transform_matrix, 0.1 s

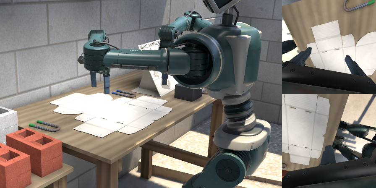R 299 -59 967, 1 -1 -100, -89 -45 0, 0. L 496 139 950, -5 -3 -100, 90 -43 -3, 110. Base. Camera -424 1324 1398, 50 -82 -30, -85 -53 4
right matrix: 0.449 -0.893 0.007 0.299 -0.893 -0.449 -0.008 -0.059 0.010 -0.003 -1.000 0.967; gripper: 0.000
left matrix: 0.433 0.900 -0.048 0.496 0.900 -0.435 -0.035 0.139 -0.052 -0.028 -0.998 0.950; gripper: 0.110
base: 0.000 0.000 0.000

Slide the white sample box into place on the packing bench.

right matrix: 0.411 -0.912 0.007 0.299 -0.912 -0.411 -0.008 -0.053 0.010 -0.003 -1.000 0.955
left matrix: 0.573 0.815 -0.080 0.500 0.815 -0.578 -0.048 0.109 -0.085 -0.037 -0.996 0.936
